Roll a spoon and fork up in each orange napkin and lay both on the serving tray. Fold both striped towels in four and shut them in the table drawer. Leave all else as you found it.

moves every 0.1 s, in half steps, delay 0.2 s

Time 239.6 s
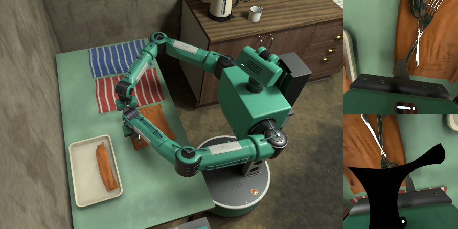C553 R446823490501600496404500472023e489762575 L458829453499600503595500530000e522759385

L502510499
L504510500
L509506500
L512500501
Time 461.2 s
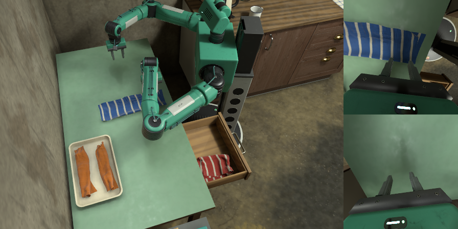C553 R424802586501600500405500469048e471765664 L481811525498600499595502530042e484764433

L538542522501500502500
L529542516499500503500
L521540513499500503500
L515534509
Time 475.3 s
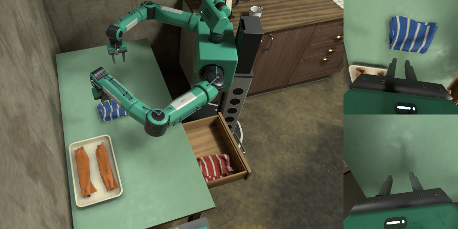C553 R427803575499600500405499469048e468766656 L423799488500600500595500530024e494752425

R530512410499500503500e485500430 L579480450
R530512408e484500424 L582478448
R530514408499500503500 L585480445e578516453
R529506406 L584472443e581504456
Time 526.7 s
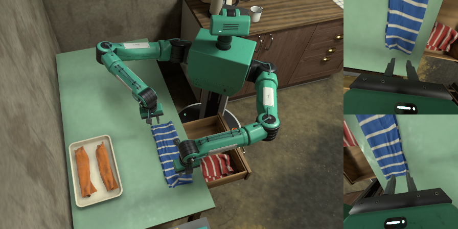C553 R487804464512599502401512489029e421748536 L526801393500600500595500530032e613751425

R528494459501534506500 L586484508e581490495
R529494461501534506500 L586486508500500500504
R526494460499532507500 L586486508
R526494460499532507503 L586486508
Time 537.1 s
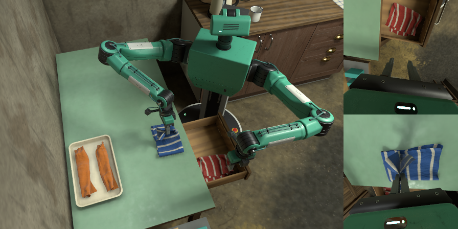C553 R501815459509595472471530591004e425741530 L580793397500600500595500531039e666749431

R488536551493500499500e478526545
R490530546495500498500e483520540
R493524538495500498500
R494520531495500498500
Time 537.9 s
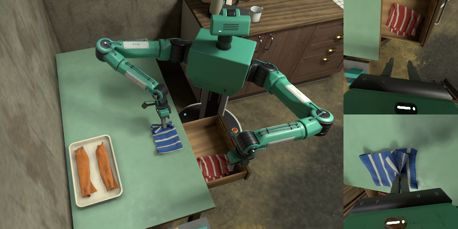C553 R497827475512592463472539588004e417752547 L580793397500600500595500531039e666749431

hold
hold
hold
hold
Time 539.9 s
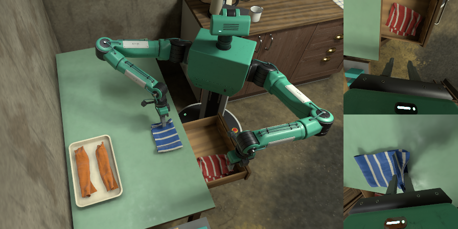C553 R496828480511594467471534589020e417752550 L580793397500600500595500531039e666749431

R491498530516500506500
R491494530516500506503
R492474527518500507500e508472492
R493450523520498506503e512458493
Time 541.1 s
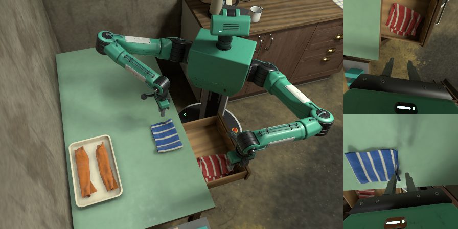C553 R494813488502600495463505593026e420740546 L580793397500600500595500530039e666749431

R506492499501488502503 L485502515
R513486499503476503504 L467506530
R515488495502468504500 L454510540
R514494496500464504500 L449512544501500502503e469500490
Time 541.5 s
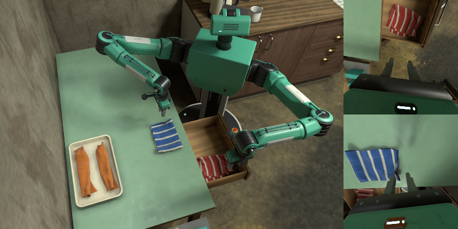C553 R495812488501600496456504590030e421739545 L576794400500600500595500531039e664749430

R511498495500462504500 L446514550502500504500e465498489
R512502497500460504503 L443516554502500505500e462502488
R512504497498462505500 L443518554504500505500e462506488
R512504497498462505500 L442518552
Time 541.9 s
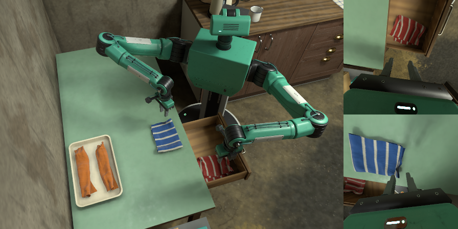C553 R497811486499600496433502574033e423738540 L565797410498600501595502531042e657749428

R511502495500462504500 L442516552502500504500
R511502495500462504504e510496478 L442516552502500504500
R511504495498462505500e509494481 L443518554502500505500
R514504496498462505500 L443518554
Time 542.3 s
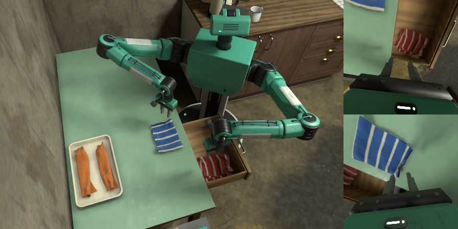C553 R499812485497600495415500553037e424737536 L553801420496600503595503531042e648750425

R514502496498462505500 L443516554502500504500
R512502497500462504504 L442516552503500503500e443504495
R512504497500462504500 L442518552504500505500e444504496
R511504495498462505500 L445518553
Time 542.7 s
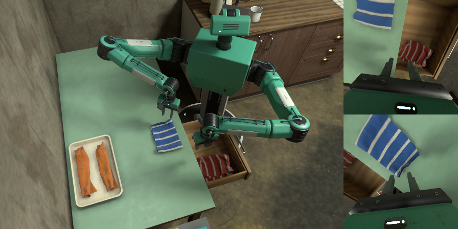C553 R502813484495600493404497527041e426737532 L540805431493600504595505531042e637751424

R513502494498462505500 L445518553502500505500
R514504496500462504503 L444518551
R514510496500462504500 L445522548502500505500
R513516494498462505500e507504482 L448530547e446518502
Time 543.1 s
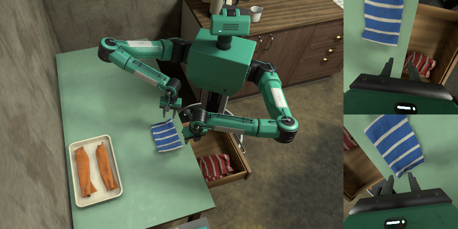C553 R504815483494599490400494500044e427737529 L528809441490599506595507531042e625753424

R511526495498462505500e508508479 L458542538502500504500e455520502
R512534497498464505500 L468550527500500504500
R511538500499478503500 L481554517
R506534499 L491550510
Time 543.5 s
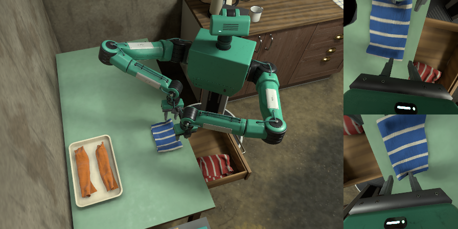C553 R506820482493599487404490473044e429739524 L518818449488599507595509531042e615757424

R504522500 L498530505
R503508501500500500500
hold
hold
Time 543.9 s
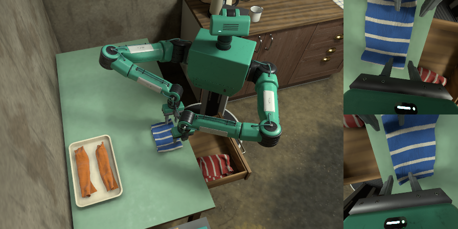C553 R507825482494599487405490470044e429742522 L517825450487599507595510531042e613761424

hold
hold
L504498498
hold
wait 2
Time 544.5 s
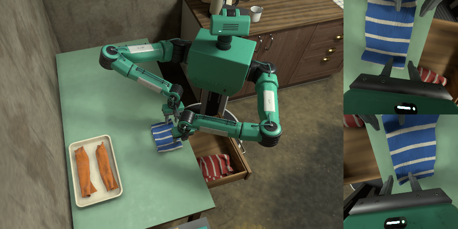C553 R507825482494599487405490470044e429742522 L517825450487599507595510531042e614761424

R504514494 L504516498
R503528488 L505530496
R503530488 L502530495
R503520497 L501520497
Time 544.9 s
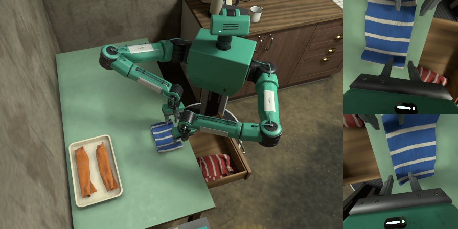C553 R507827481494599487405490470044e429744520 L517827450487599507595510531042e614763424

R501514502 L501514502
R502512504500500500497 L503512503
R501508502498500501500 L501508502499500503500e500500500
R500506500499500503494 L500502500499500503495
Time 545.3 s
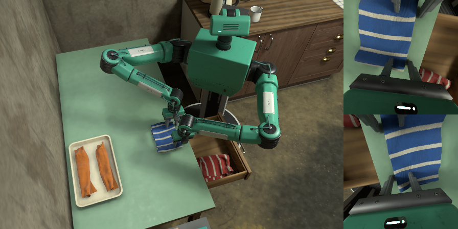C553 R507832480494599487405490470044e429746519 L517832449487599507595510531042e614765424

R497504499 L497504499499500503500
R495504498500500504493 L497502499499500503496
R494504496498500505500 L495504498
R495504498498500505494 L495502498500500504492
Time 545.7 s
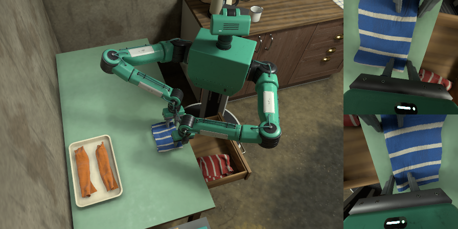C553 R507832480493599487405490470038e430746519 L517832449486599506595511531037e614765424

R492504497498500505500 L492504497498500505490
R493506499498500505494e506494493 L493502499498500505494
R493506499498500505500 L493502499498500505500
R493506499498500505493 L493504499498500505494
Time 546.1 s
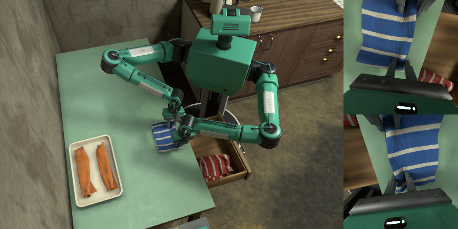C553 R506832479490599486406486470021e431745517 L516832449484599505594514531021e614765424

R490506498 L493504499498500505500
R493506499500500504495 L494504501500500504494
R494506501500500504500 L493504499500500504500
R494506501500500504496 L496504500498500505497
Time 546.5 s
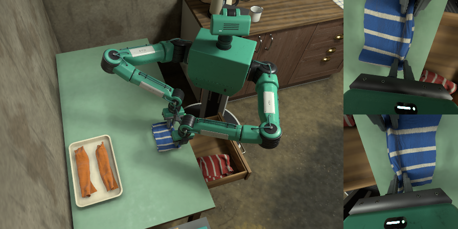C553 R505832479487598485406483470012e431744517 L515832448481598504594517530011e615765424

R494506501499500503500 L496504500498500505500
R494506501499500503496 L496504500500500504497
R494506501499500503500 L496504500
R494506501500500504500 L497504499499500503500
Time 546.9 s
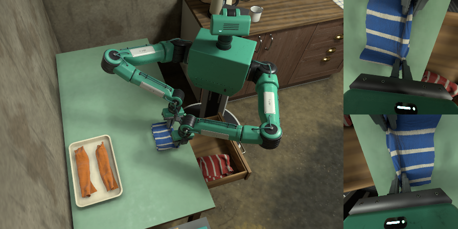C553 R504832479485598484407481470009e432744516 L514832448478597503593520530008e615766423

hold
R496508502 L497506499
R496506502 L498504501500500500490
hold
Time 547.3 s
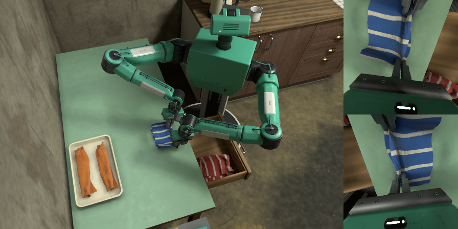C553 R504832478482597483407478470007e432743516 L513832448476597503593522530004e616766423

hold
hold
R504496498499500503500 L505494496499500503500
R508484494498500505500 L511482491500500504500
R519478489498500510500 L520476487497500508500
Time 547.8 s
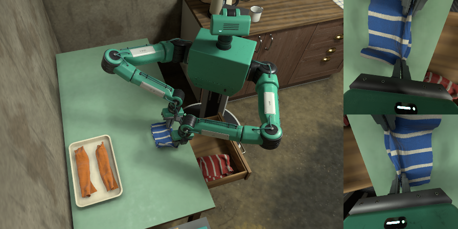C553 R503832478482597483407478470007e432743516 L513832448475597503593523530003e616766423

R527476488497500512500 L529476487496500511500
R539480489496500511500 L538480488496498511500
R542484490497500508500 L543484488498498510500
R541490495499500507500e549484452 L543488494497500508500
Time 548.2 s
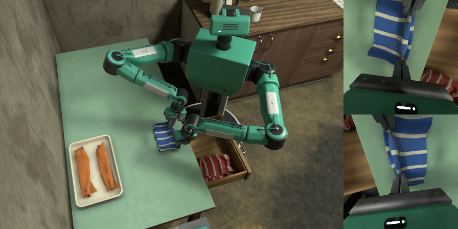C553 R507828476476595481409471471004e440739507 L517828445469595501591529529002e625765422

R542492501499500507500 L543492499498500505500
R544494507498500505500 L544494505498500505500e551498502
R545496508498500505500 L543496507498500505500e547498503
R544498511498500505500 L544498511498500505500e550500504
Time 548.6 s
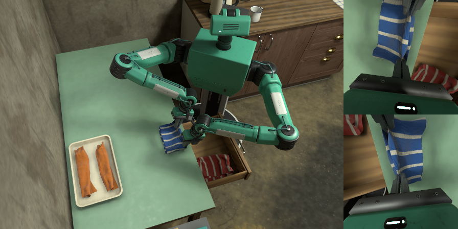C553 R516826475471594480410466471004e450736498 L526826444464593500589534529002e637765422

R541500513 L541500513
R526500510499500503500 L526500508499500503500
L511500504
hold
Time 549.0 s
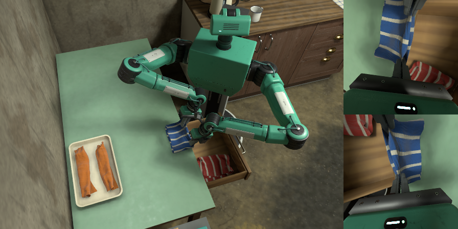C553 R525826477468592479412463472004e459735491 L535826446461592499588537529002e645765423

hold
hold
R523514507501500497500 L523514507499500498500
R545530513 L545530513500500496500
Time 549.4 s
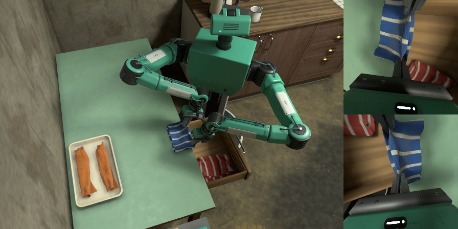C553 R525826477468592479412463472004e459735490 L535826446461592499588538529002e646765423

R557538516502500495500 L557538514500500496500
R555540515 L554540513502500495500
R548546516501500493500 L550544513501500493500
R546550515503498492500 L546548515503500492500
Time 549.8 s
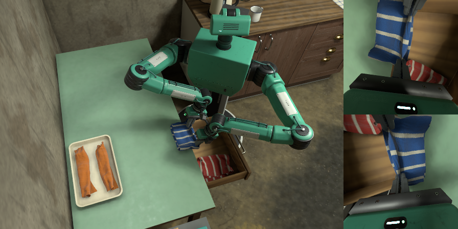C553 R534832479470593480411465472004e468742482 L544832448463593499589535529002e653768425

R541550515502500490500 L541548513502500490500
R539550514502500490500e526542480 L541550513502500490500
R536546513502500490500 L536546513500502491500e517514504
R534544513503500492500 L536544513501502493500e513510505
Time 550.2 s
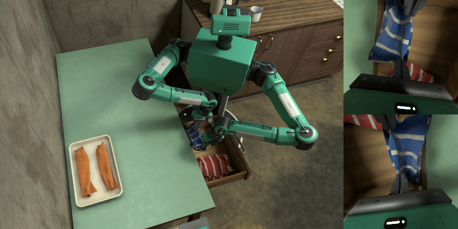C553 R543842482475595481409471471004e475751477 L553842451469595501591529530002e659773426

R534540513501500493500 L533540511501500493500e518516505
R534538513501500493500 L534538513503500492500e516518506
R534534513501500493500 L534534513
R534528513502500495500 L533528511502500495500
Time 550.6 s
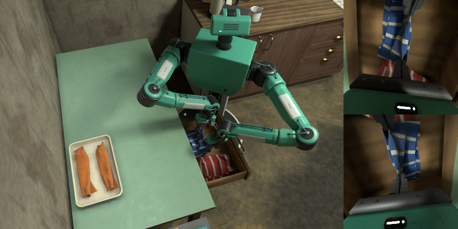C553 R551851484481597483407476471004e481760473 L561852453474597503592524530002e662776428

R530522513502498495500 L531520510
R525514511 L526512510500500496500
R512506508501500497500 L514506507500500496500
R504502505
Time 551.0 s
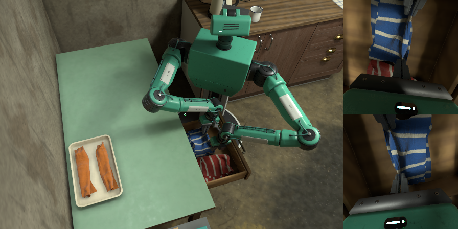C553 R558857486484597484407480470004e486766471 L568857455477597504593521530002e666778429

hold
hold
hold
hold
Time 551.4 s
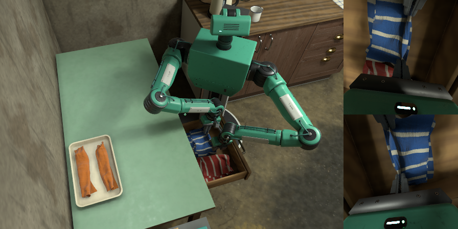C553 R559858487485598484407481470004e486766471 L569858456478598505593519530002e666778429

L498500501
L496500502
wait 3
R499498503500500500509 L501498502500500500511
hold
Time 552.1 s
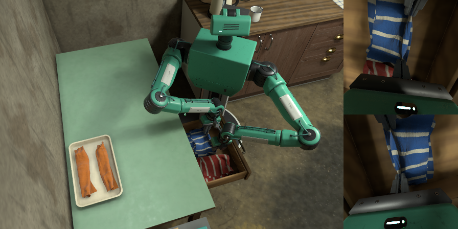C553 R559858487485598484407481470004e486766471 L569858456479598504593519530002e666778429

hold
hold
R500498500
hold
hold
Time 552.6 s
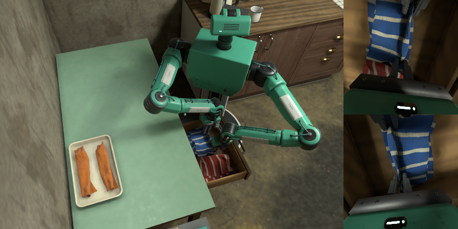C553 R559858487485598484407481470013e486766471 L569858456478598505593519530013e666778429

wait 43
R499500503499500498513 L499498503498500501513
R501498502
R501498502500500500500 L501498502
hold
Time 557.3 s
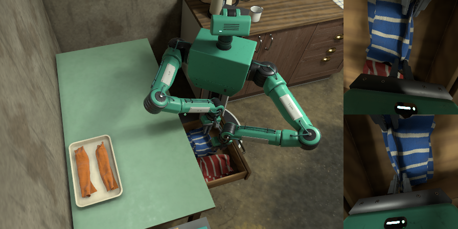C553 R559858486485598484407481470025e486766471 L569858456478597504593520530026e666778429

R503498503501500497500 L504498505501500497500
R510498507501500493500 L510496507503500492500
R514496507502500490500 L514496507503500488500
R517496508503500488500 L516496506503500488500
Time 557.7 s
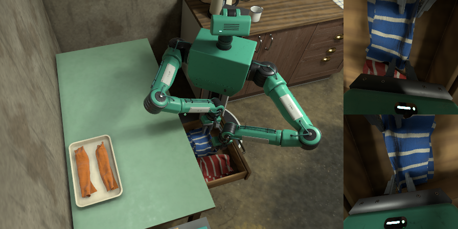C553 R560857487486598485406482470026e486767472 L570858456479598505594518530026e666778429

R517494508503500488500 L517494508503500488500
R517494510503500488500 L519492509504500489500
R519492509504500489500 L519490509503500488500
R521490508504500489500 L519490509503500488500
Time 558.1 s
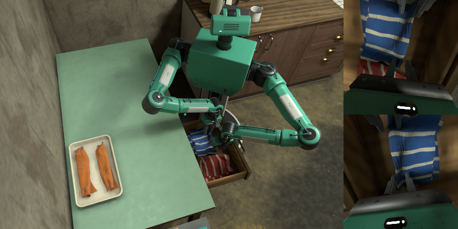C553 R563857488495599487405491469026e483769472 L573857457488599507595509530026e665776429

R518474507502500490500 L518474507502500490500
R516446506503500492500 L516446506501500493500
R511426506502500495500e489454505 L511426506e510454502
R504422505 L504420505501500497500
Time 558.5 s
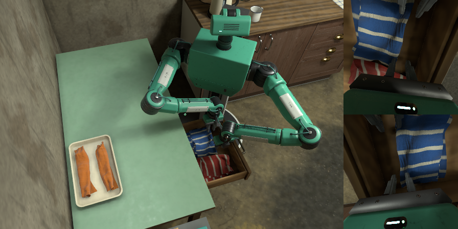C553 R567853489502599490405498469026e481767473 L577853458495599509595502531026e666772429

R501424502 L499422503
R498424501 L498424501
R498422501 L498424501
R501422502 L499424503
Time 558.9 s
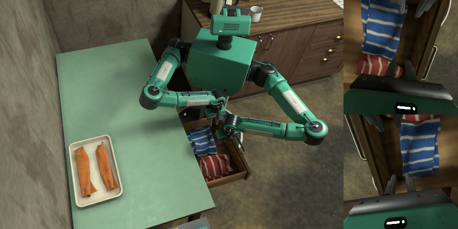C553 R568837490503599490405500469026e479757474 L578837459496599510595500531026e668763430

R499440503 L499440503e502466505
R499470503 L501468502
hold
hold
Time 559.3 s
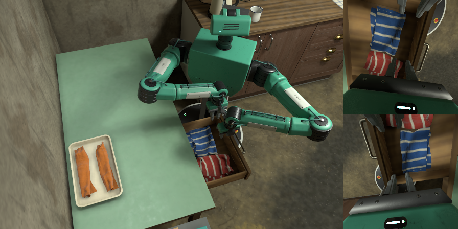C553 R568823490503599490405500469026e478750476 L578823459496599510595500531026e669756431

L499500503
hold
hold
R497500503 L497500503
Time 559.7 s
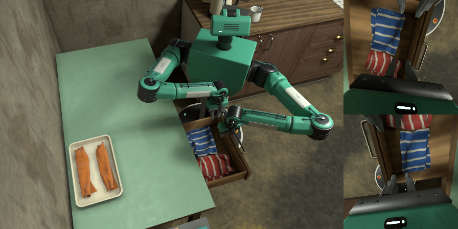C553 R568823490503599491405500469026e478750476 L578823459497599510595500531026e669757431

hold
hold
L499498503
hold
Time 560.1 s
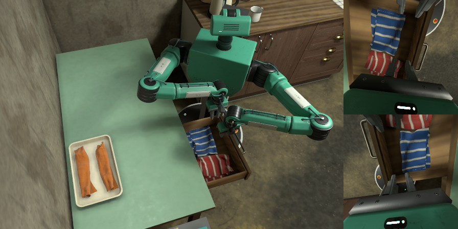C553 R568823490503599491405500469026e478750476 L578823459497599510595500531026e669757431

L504498498498500501494
L531502476495500504500
L560506454493500510495
L580510443491500515500
L582514444491500519495e627526584
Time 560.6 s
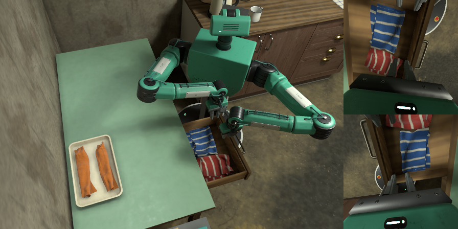C553 R568823490503599491405500469026e478750476 L584824454493599508595504531015e679759435

L581518451489500520500
L583520459489500520497
L586520471489500520500
L586520482490498522495
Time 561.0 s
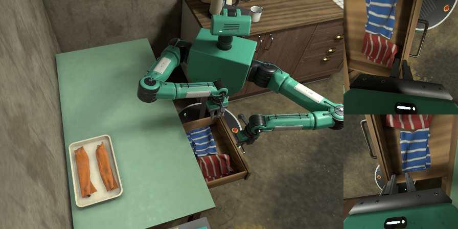C553 R568823490503599491405500469026e478750476 L602828443479598501593520530005e705765455

L578524494490498522500
L568530505489498520500
L551538517490498517500
L535544524493498514500
